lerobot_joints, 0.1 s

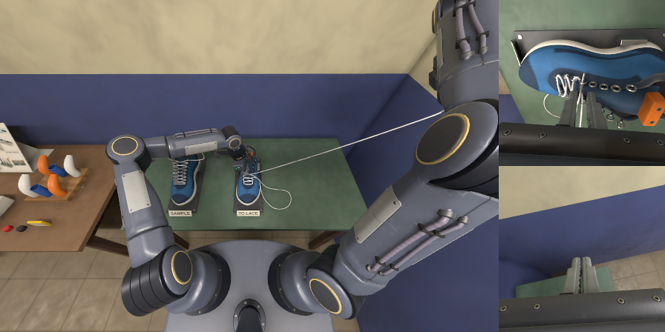R joints -32 20 -59 60 -40 89 -110, 419 -520 560, -9 -64 -77, -99 14 0, 3. L joints 20 68 60 93 -70 67 -33, 487 14 155, 0 -24 -97, 99 -10 2, 13. Torso joints 579. Base. Head 0 54. Camera 47 -1 803, 59 0 -81, 0 -100 0
{"right_j1.pos": -32.4, "right_j2.pos": 19.9, "right_j3.pos": -59.0, "right_j4.pos": 59.6, "right_j5.pos": -39.6, "right_j6.pos": 88.9, "right_j7.pos": -109.7, "right_grip.pos": 2, "left_j1.pos": 19.9, "left_j2.pos": 68.1, "left_j3.pos": 60.3, "left_j4.pos": 93.4, "left_j5.pos": -70.1, "left_j6.pos": 66.6, "left_j7.pos": -32.9, "left_grip.pos": 12, "t1.pos": 579.1, "forward.pos": 0.0, "left.pos": 0.0, "turn_left.pos": 0.0, "pan.pos": 0.0, "tilt.pos": 54.0}

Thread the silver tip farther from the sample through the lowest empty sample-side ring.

{"right_j1.pos": -32.4, "right_j2.pos": 19.9, "right_j3.pos": -59.0, "right_j4.pos": 59.5, "right_j5.pos": -39.6, "right_j6.pos": 88.9, "right_j7.pos": -109.8, "right_grip.pos": 0, "left_j1.pos": 21.6, "left_j2.pos": 64.6, "left_j3.pos": 59.6, "left_j4.pos": 99.6, "left_j5.pos": -75.2, "left_j6.pos": 61.7, "left_j7.pos": -27.4, "left_grip.pos": 12, "t1.pos": 578.7, "forward.pos": 0.0, "left.pos": 0.0, "turn_left.pos": 0.0, "pan.pos": 0.0, "tilt.pos": 54.0}
